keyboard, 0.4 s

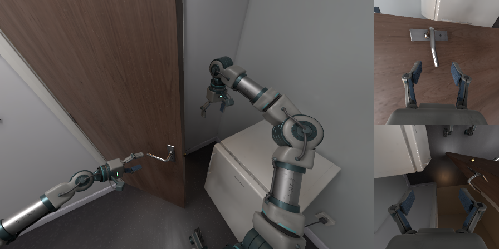R 127 377 485, 0 100 0, -91 0 -41, 96. L -226 539 323, 69 40 60, -27 92 -29, 67. Base. Camera 1582, 0 68 74, 100 0 0

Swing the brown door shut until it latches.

L> d34 f20 w29 i6 q3 l10
